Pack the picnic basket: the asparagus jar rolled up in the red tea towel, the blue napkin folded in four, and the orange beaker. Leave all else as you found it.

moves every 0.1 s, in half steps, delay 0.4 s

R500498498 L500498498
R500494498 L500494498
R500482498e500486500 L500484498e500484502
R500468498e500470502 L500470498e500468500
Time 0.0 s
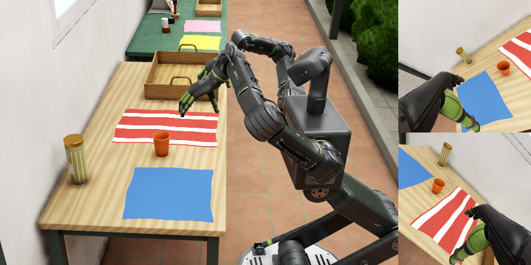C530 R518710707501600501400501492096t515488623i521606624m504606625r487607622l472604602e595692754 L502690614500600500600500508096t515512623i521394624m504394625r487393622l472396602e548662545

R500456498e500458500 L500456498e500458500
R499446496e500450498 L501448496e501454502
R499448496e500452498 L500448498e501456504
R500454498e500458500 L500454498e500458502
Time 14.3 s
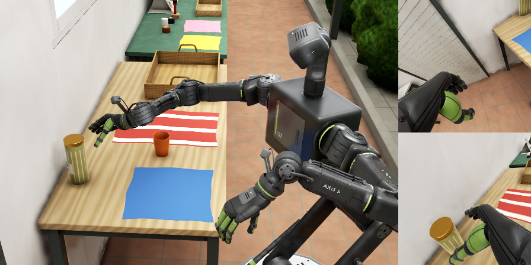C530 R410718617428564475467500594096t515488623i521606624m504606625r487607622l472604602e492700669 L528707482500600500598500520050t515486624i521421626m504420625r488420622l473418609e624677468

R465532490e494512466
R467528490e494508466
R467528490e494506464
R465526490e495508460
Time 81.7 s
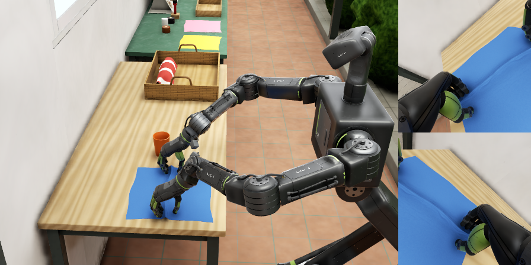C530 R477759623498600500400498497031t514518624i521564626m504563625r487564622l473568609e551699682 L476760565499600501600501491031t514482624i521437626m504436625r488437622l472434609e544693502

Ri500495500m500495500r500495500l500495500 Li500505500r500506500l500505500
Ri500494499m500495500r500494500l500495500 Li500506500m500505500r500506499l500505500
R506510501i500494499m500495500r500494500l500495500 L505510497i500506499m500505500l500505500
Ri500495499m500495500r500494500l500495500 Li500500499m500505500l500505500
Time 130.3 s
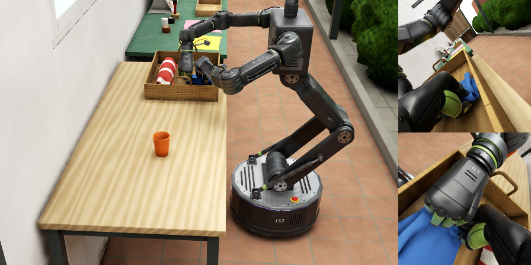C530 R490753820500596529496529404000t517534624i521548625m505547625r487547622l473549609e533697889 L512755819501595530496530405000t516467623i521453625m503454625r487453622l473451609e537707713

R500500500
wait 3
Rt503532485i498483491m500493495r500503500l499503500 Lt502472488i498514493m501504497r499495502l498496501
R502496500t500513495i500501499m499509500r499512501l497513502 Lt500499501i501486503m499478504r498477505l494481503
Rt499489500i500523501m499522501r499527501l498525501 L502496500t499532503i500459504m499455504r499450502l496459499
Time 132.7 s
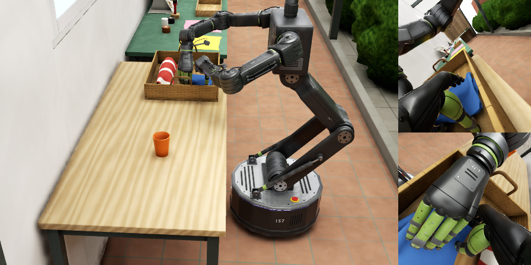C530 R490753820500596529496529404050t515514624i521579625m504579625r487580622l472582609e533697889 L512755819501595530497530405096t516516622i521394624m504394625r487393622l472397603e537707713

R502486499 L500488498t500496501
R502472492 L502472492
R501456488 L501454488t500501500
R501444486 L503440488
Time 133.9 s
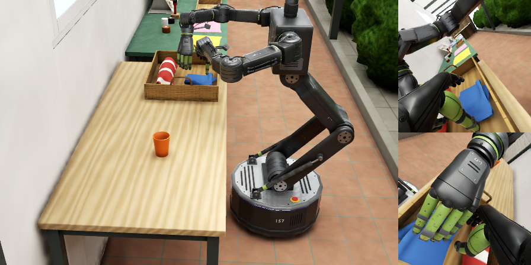C530 R490729819501597522491522403050t515514624i521579625m504579625r487580622l472582609e532689891 L512730813500597522502522403096t516512623i521394624m504394625r487393622l472397603e536692709

R528460587489528502500e564496577 L462476411492478500500e536488455
R532480590496530501500 L455492405500480500500
R535494593498530500500 L454504402502482500500
R537496595500528500500 L453508404502484500500
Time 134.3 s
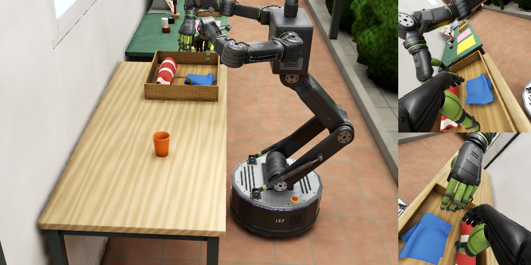C530 R492712831500600504474504403050t515514624i521579625m504579625r487580622l472582609e540684906 L509713802499600504520504402096t516512623i521394624m504394625r487393622l472397603e538675707

R537498595500528498500 L453508404501484502500
R537498595500528498500 L455506405501484502500e537512466
R537498595500526500500 L455506405501484502500e536506470
R537498595500526500500 L455506405501482502500
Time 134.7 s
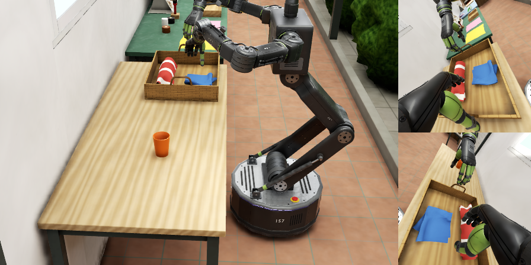C530 R498708851500600500454500411050t515514624i521579625m504579625r487580622l472582609e555684922 L499712781499600503534503406096t516512623i521394624m504394625r487393622l472397603e546675696

R537498593502528499500 L453506404502482500500
R537498593502528499500 L453506404504484501500
R535498593500528500500 L455508405503484503500
R535496593500528500500 L455506405501482502500
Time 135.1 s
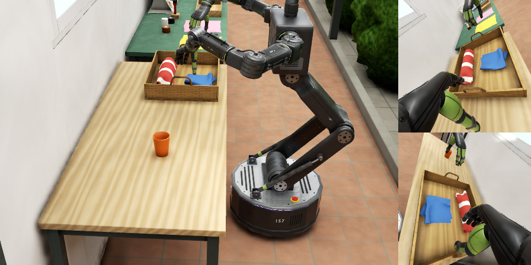C530 R506708872500600499436499423050t515514624i521579625m504579625r487580622l472582609e574684934 L489714760497600505545505411096t516512623i521394624m504394625r487393622l472397603e555678688

R532496580500524500500 L462506419502484500500e505502497
R524498561500518500500 L470504437502488500500e500498500
R514500536500510498500 L482502463500494502500
R506498516 L494500484
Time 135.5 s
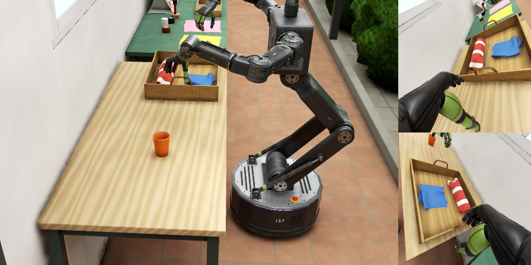C530 R513708893500600500421500438050t515514624i521579625m504579625r487580622l472582609e593684939 L479716739496600507556508418096t516512623i521394624m504394625r487393622l472397603e559681685

hold
R502498499502500500500
hold
hold
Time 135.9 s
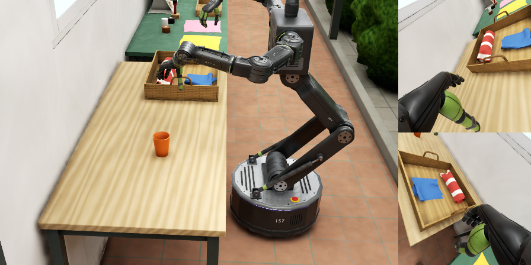C530 R517708904500600500415500448050t515514624i521579625m504579625r487580622l472582609e604682940 L474717727495600507562509422096t516512623i521394624m504394625r487393622l472397603e560682684

hold
hold
hold
hold
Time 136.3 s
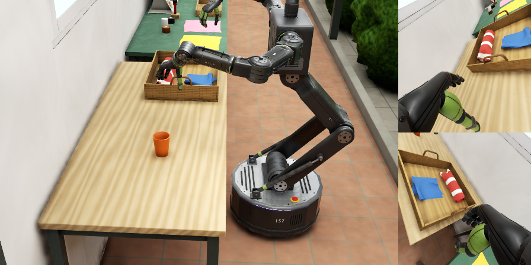C530 R517708904500600500415501448050t515514624i521579625m504579625r487580622l472582609e605682940 L473717727495600507562509422096t516512623i521394624m504394625r487393622l472397603e560682684

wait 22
B500504500
B500512500
B501523499
B501535498
R500494490 B502545498
B502552498
B502558498
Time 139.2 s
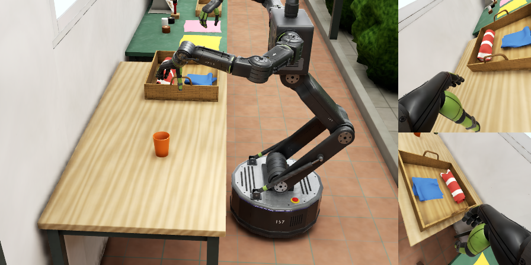C530 R517708902500600500415500448050t515514624i521579625m504579625r487580622l472582609e604682938 L473716725495600506562508422096t516512623i521394624m504394625r487393622l472397603e560682682

B502561498
L501496502 B502563498
B502562497
B502560497
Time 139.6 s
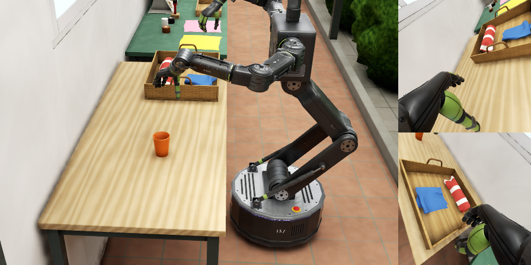C530 R516707881500600500414501448050t515514624i521579625m504579625r487580622l472582609e604682920 L471717704495600507561509422096t516512623i521394624m504394625r487393622l472397603e558682664

B501556498
B501549499
B501541498
B501533498
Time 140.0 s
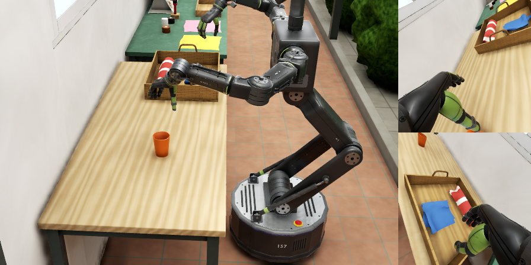C530 R515707855500600500414501449050t515514624i521579625m504579625r487580622l472582609e603682893 L469717679495600507561509421096t516512623i521394624m504394625r487393622l472397603e555682638

B501521499
B501510500
hold
hold
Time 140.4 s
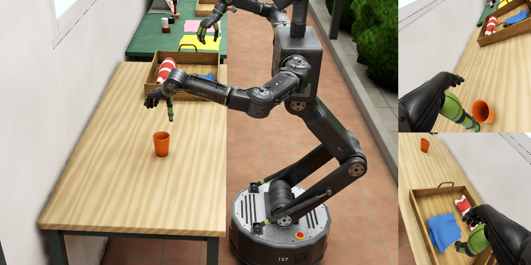C530 R514707835500600501414501449050t515514624i521579625m504579625r487580622l472582609e603682871 L467717658495600507560509421096t516512623i521394624m504394625r487393622l472397603e553682616

hold
hold
hold
hold
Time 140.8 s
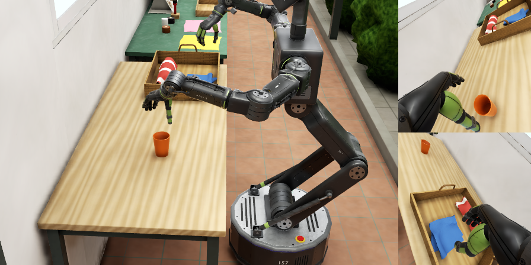C530 R514708832501600500414501450050t515514624i521579625m504579625r487580622l472582609e602682865 L466717656495600507560509421096t516512623i521394624m504394625r487393622l472397603e552681611

hold
hold
hold
hold
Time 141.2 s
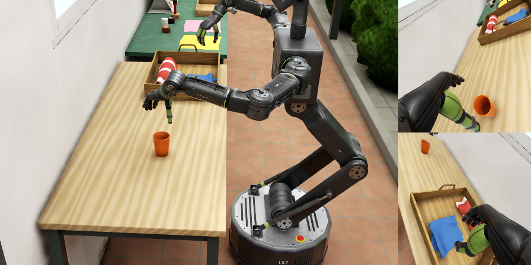C530 R514708832500600500414501450050t515514624i521579625m504579625r487580622l472582609e602682866 L466717655495600507560509421096t516512623i521394624m504394625r487393622l472397603e552682611

hold
hold
hold
hold
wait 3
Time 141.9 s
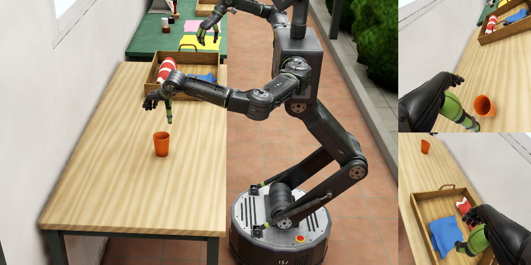C530 R514708832500600500414501450050t515514624i521579625m504579625r487580622l472582609e602682865 L466717655495600507560509421096t516512623i521394624m504394625r487393622l472397603e552682611

hold
L501524502
L501550504
L501566506
L501570506
L503566505
L503558503
L502552500
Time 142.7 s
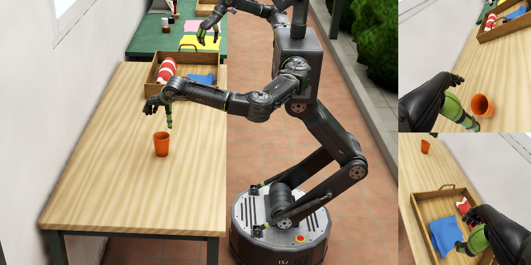C530 R514708832500600500414501450050t515514624i521579625m504579625r487580622l472582609e602682865 L466724656495600507560509421096t516512623i521394624m504394625r487393622l472397603e552684611

L500548500e500512502
L500542500e500508502
L502536500
L502522499
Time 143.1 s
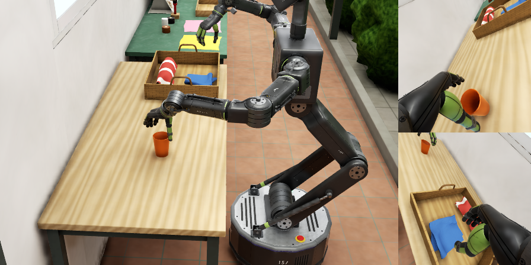C530 R514708832500600500414501450050t515514624i521579625m504579625r487580622l472582609e602682865 L466738657495600507560509421096t516512623i521394624m504394625r487393622l472397603e552689611

L502506499
hold
hold
hold
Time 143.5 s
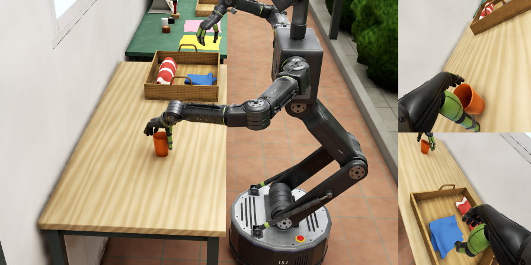C530 R514708832500600500414500450050t515514624i521579625m504579625r487580622l472582609e602682865 L466748657495600507560509420096t516512623i521394624m504394625r487393622l472397603e552691611

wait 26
Lt499496501i500503501m500502500r500502500l500502501
Lt499491501i500509501m500505500r500505500l500504502
Ll500504502
Lt500494500i500506500m500505500r500504500l500505502
Lt500495500i500505500m500505500r500504500l500505502
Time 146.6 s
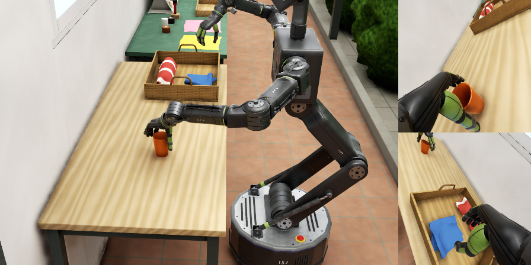C530 R514708832500600500414501450050t515514624i521579625m504579625r487580622l472582609e602682865 L466748657495600507560509421096t515511623i521395624m504394625r487394622l472398603e552692611

Lt500494500i500506500m500505500r500504500l500505502
Lt500494500i500505500m500505500r500504500l499506501
Lt500494500i500505500m500505500r500504500l499504500
Lt500494500i500506500m500505500r500504500l499502500
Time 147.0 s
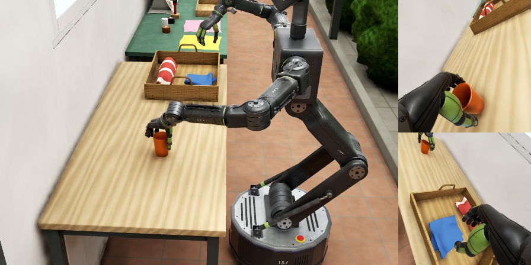C530 R514708832500600500414501450050t515514624i521579625m504579625r487580622l472582609e602682865 L466748657495600507560509421085t515502624i521404625m504400625r488399622l473406607e552692611

Lt500495500i500505500m500505500r500504500l499499499
Lt500495500i500505500m500505500r500504500l499497498
Lt500495500i500505500m500505500r500505500l499497498
Lt500495500i500505500m500505500r500505500l499492498
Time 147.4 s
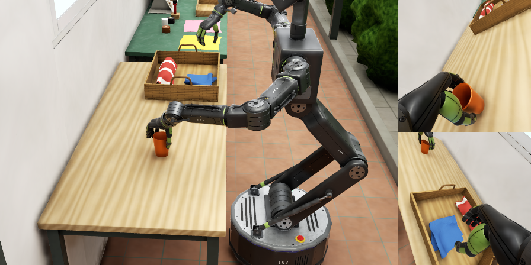C530 R514708832500600500414501450050t515514624i521579625m504579625r487580622l472582609e602682865 L466748657495600507560509421069t515494624i521412625m504407625r488405622l473417611e552692611

Lt500501500i500500501m500505500r500505500
Li500499500m500505500r500505500
Lm500505500r500505500
Lt500499500i500499500m499500500r500507500
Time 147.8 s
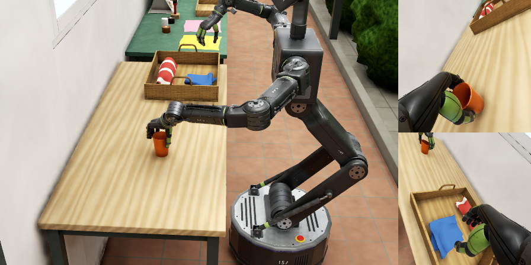C530 R514708832500600500414501450050t515514624i521579625m504579625r487580622l472582609e602682865 L466748657495600507560509421060t515490624i521416625m504413625r488411622l473416611e552692611

Lt500493500i500501500
Lt501488500i500504500m500501500
Lt501487499i500506499m500504499
Lt500490499
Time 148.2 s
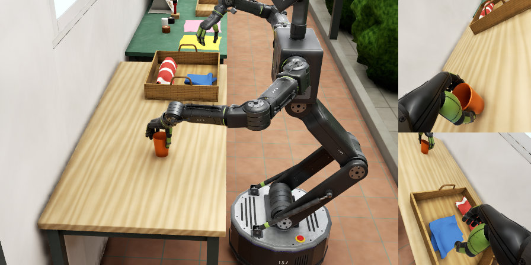C530 R514708832500600500414501450050t515514624i521579625m504579625r487580622l472582609e602682865 L466748657495600507560509421060t515492624i521416625m504417626r488416622l472410609e552692611

Lt500489499i500507500m500506499r500501500
hold
hold
L502478500
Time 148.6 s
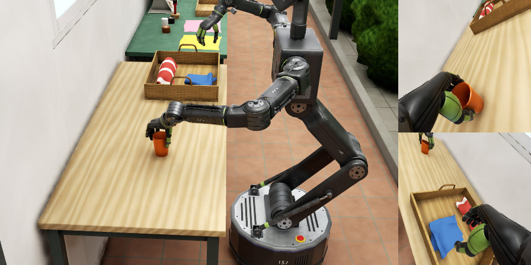C530 R514708832500600500414501450050t515514624i521579625m504579625r487580622l472582609e602682865 L466748657495600507560509421057t515488624i521416625m504416625r488421622l472410609e552692611

L502454500
L502430499
L502414499
L503402503
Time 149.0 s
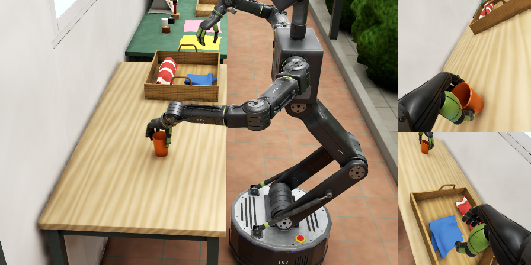C530 R514708832500600500414501450050t515514624i521579625m504579625r487580622l472582609e602682865 L466748657495600507560509421057t515488624i521417626m504416625r488421622l472410609e552692611

Re500500498 L505398512e495462503
L512412536
L520430562
L525454584
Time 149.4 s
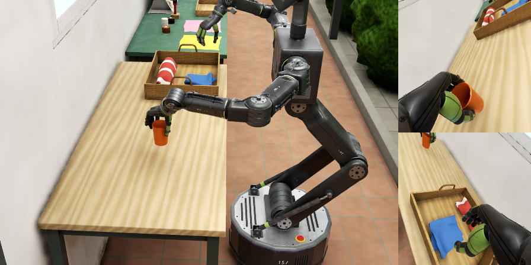C530 R514708832500600500414501450050t515514624i521579625m504579625r487580622l472582609e602682865 L466729657495600507560509421057t515488624i521417626m504416625r488421622l472410609e552686610

L528476595500498500500
L529490600e477484519
L529494600e474480523
L531494600502498500500
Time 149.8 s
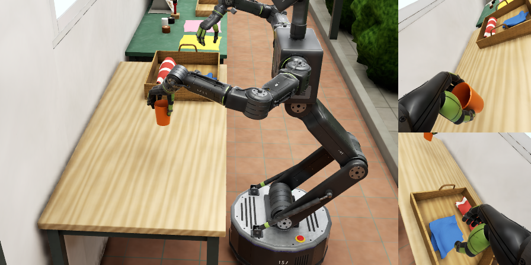C530 R514708832500600500414501450050t515514624i521579625m504579625r487580622l472582609e602682865 L469714670495600507560509421057t515488624i521417626m504416625r488421622l472410609e550680612

L531494600
L530494598
L529494600500498500500
L531494600e459478550
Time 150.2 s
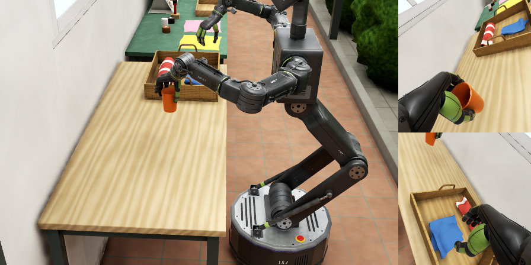C530 R514707832500600500414500450050t515514624i521579625m504579625r487580622l472582609e602683865 L474713689494600506561509421057t515488624i521417626m504416625r488421622l472410609e546678615

L532494598500498498500e460474556
L530494598
L530494598502498500500
L530494598
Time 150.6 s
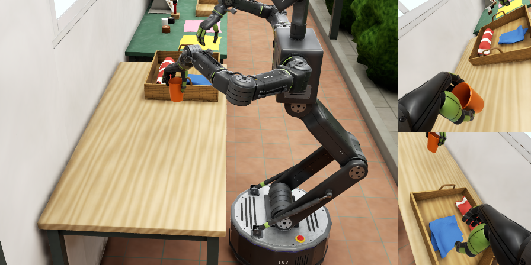C530 R514708832500600500414501450050t515514624i521579625m504579625r487580622l472582609e602682865 L480712711494600507562509422057t515488624i521417626m504416625r488421622l472410609e538675623

L529494600500498500500
L528494597t499489499i499506500m501506500e469478587
L530492598502498500500e475478587
L530492598502498500500e480482592
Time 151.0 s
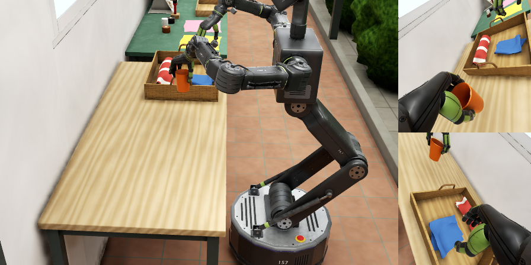C530 R514708832500600500414501450050t515514624i521579625m504579625r487580622l472582609e602682865 L487711736494600507563509423057t515488624i521417626m504416625r488421622l472410609e527669641

L530494598e485486597
L530494596500498500500
L530494598
L529494600501498502500
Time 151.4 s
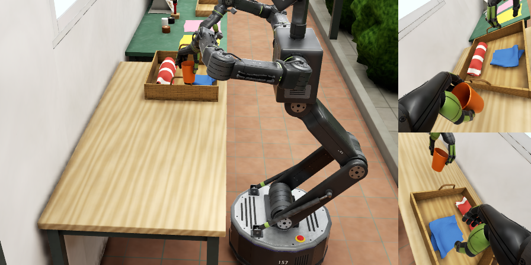C530 R514708832500600500414501450050t515514624i521579625m504579625r487580622l472582609e602682865 L492710756495600507565509424057t514488624i521417626m504416626r488421622l472410609e522666655

L528498595501498502500
L526514587500498500500e513504592
L523534574500498500500e513514581
L516556545t501489499e505532555
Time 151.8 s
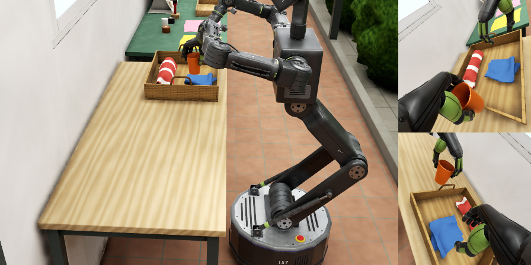C530 R514708832500600500414501450050t515514624i521579625m504579625r487580622l472582609e602682865 L497709778495600506565508425057t514488624i521417626m504416626r488421622l472410609e520663676

L507570520e495558528
L503576505e491570510
L500576498e493574504
L501574496502500500500e495576505
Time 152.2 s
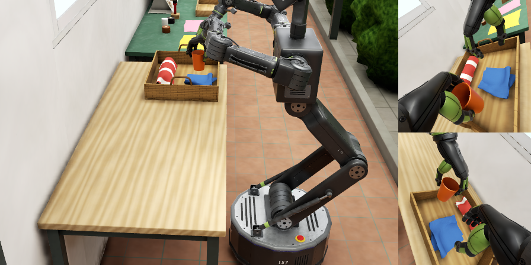C530 R514708832500600500414500450050t515514624i521579625m504579625r487580622l472582609e602682865 L502714796494600506566508426057t514488624i521417626m504416626r488421622l472410609e522665696

L502570499e500576502
L502558499e503562505
L500542498e505550505
L500530498e505540503
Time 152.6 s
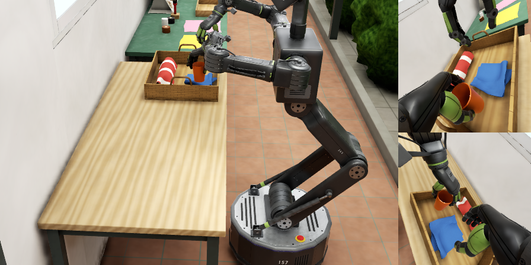C530 R514708832500600500414501449050t515514624i521579625m504579625r487580622l472582609e602683865 L502732798494600506566509426057t514488624i521417626m504416626r488421622l472410609e520678699

L503524497e505532505
L503512497e503518503
hold
L501502496
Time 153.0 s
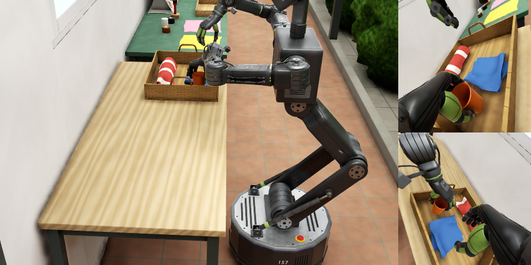C530 R514708832500600500414500450050t515514624i521579625m504579625r487580622l472582609e602682865 L502744798494600507566509426057t514488624i521417626m504416626r488421622l472410609e520692699

hold
Lt501491499i499504499m501504499
Lt500497500i500501500m500501500
L501500496t500501500i500499500m500499500r500499500l500499500
Lt500503500i500497500m500497500r500496500l500497499
L500498498t500505500i500495500m500495500r500494500l500495498
Lt500518500i500484500m500484500r500483500l499487494
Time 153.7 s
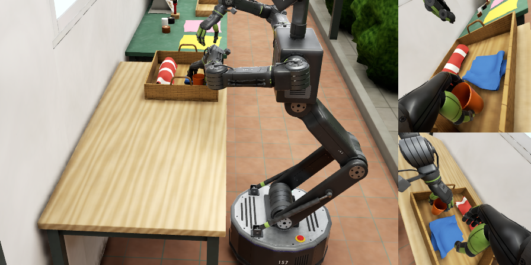C530 R514708832500600500414500450050t515514624i521579625m504579625r487580622l472582609e602682865 L503746798494600507566509426057t514488624i521416625m504416626r488421622l472410609e521696699

Lt501518500m500483500r500481500
Lt501513499m500488499l500493497
L503492497i500496499r500491499
L503474497
L502454499
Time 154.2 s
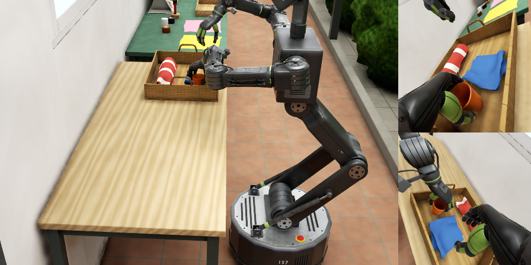C530 R514708832500600500414501450050t515514624i521579625m504579625r487580622l472582609e602682865 L502746798494600507567509426074t514497625i521408626m504408626r488413622l472404607e521696699

L502440499
L503432497
L506426493
Re500500500 L511424490e499438498
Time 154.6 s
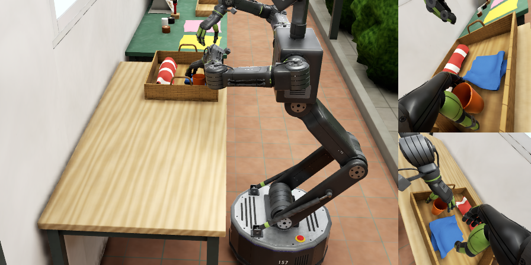C530 R514708832500600500414500450050t515514624i521579625m504579625r487580622l472582609e602682865 L503744797494600507567509426096t515509624i521397625m504396625r488397621l472397603e521695698

L519424480e498418491
L528422468e500412475
L537426456e502422467
L543432449e505422460
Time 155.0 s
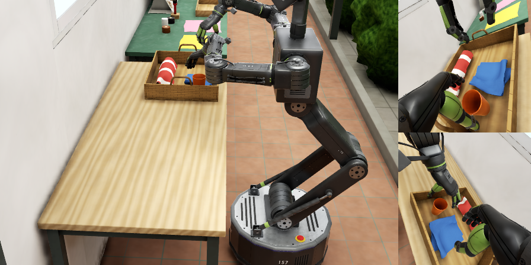C530 R514708832500600500414500450050t515514624i521579625m504579625r487580622l472582609e602682865 L503730797494600507567509426096t515510624i521397625m504396625r488396621l472397603e520688698

L539450456498500500500e508440469
L528464468e507464481
L516482485
hold
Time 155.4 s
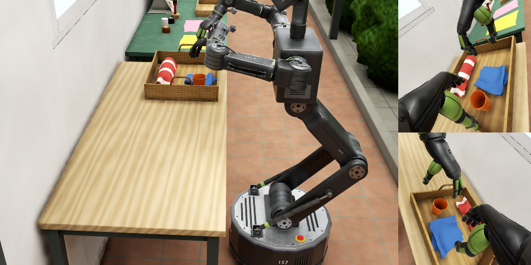C530 R514708832500600500414500450050t515514624i521579625m504579625r487580622l472582609e602682865 L509712790494600507567510426096t515510624i521397625m504396625r488396621l472397603e520667690

L500498498
hold
hold
hold
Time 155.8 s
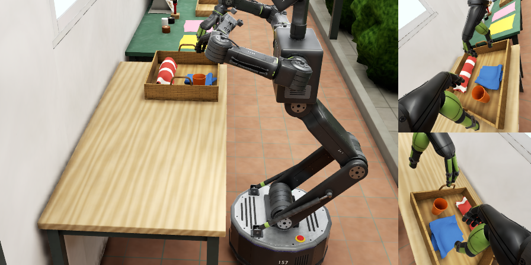C530 R514708832500600500414501450050t515514624i521579625m504579625r487580622l472582609e602683865 L514706785494600506567509426096t515510624i521397625m504396625r488396621l472397603e521662687

hold
L501498496
hold
hold
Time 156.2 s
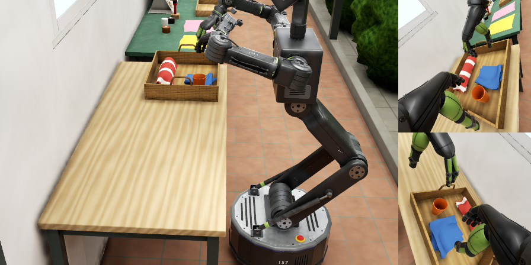C530 R514708832500600500414500450050t515514624i521579625m504579625r487580622l472582609e602683865 L514706785494600506567509426096t515510624i521397625m504396625r488396621l472397603e521662687

hold
hold
hold
hold
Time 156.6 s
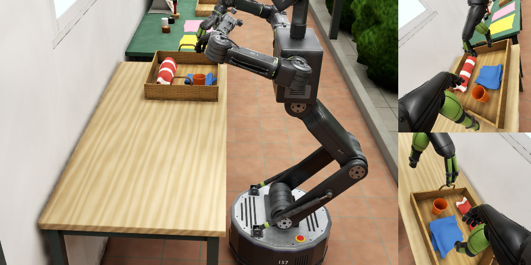C530 R514708832500600500414500450050t515514624i521579625m504579625r487580622l472582609e602683865 L514706784494600506567509426096t515510624i521397625m504396625r488396621l472397603e521662686

hold
hold
hold
hold
